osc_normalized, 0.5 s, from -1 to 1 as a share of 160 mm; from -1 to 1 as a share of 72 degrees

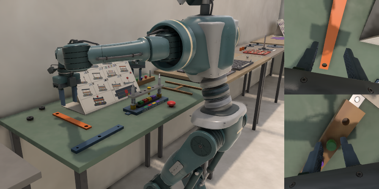R 592 -229 48, 0 0 -100, 71 71 0, 35. L 467 370 98, -1 0 -100, 0 -100 0, 50. Base. Camera -470 994 502, 60 -73 -33, -77 -64 0

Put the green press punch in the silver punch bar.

[0.000, 0.000, 0.000, 0.000, 0.000, 0.000, 0.99, 0.000, 0.000, 0.000, 0.000, 0.000, 0.000, 0.09, 0.000, 0.000, 0.000]
